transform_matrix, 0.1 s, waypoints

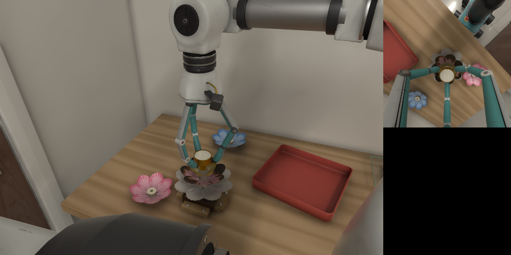R 471 -15 125, 0 0 -100, -8 100 0, 46, tips 0 -29 199, 26 15 200, -26 15 199. Camera 20 -143 487, 81 27 -52, 29 -96 -4
matrix: -0.997 -0.077 0.003 0.471 -0.077 0.997 -0.004 -0.015 -0.003 -0.004 -1.000 0.125; gripper: 0.046; thumb: 0.000 -0.029 0.199; index: 0.026 0.015 0.200; middle: -0.026 0.015 0.199

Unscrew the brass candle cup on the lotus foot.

matrix: -1.000 0.014 0.002 0.472 0.014 1.000 -0.002 -0.016 -0.002 -0.002 -1.000 0.125; index: 0.025 0.015 0.199; middle: -0.025 0.015 0.199
